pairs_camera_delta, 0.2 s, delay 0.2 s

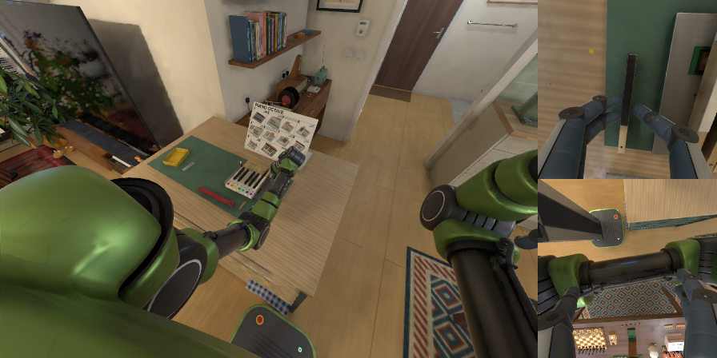R 297 128 175, 0 67 74, 50 -65 58, 126, tips 0 -75 146, 12 74 147, -12 74 147. L 54 38 944, 4 69 72, -85 -36 39, 15, tips 0 16 144, 12 -16 146, -12 -15 145. Base. Head 30 48. Camera 1663, 0 -67 -75

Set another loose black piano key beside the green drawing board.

R: position x=+0 y=+0 z=+0 | L: position x=-5 y=-21 z=-20 grip=+4 thumb thumb_x=+0 thumb_y=+2 thumb_z=+0 index index_x=+0 index_y=-1 index_z=+1 middle middle_x=+0 middle_y=-2 middle_z=+1 | base forward=+0 left=+0 turn_left=+0.0
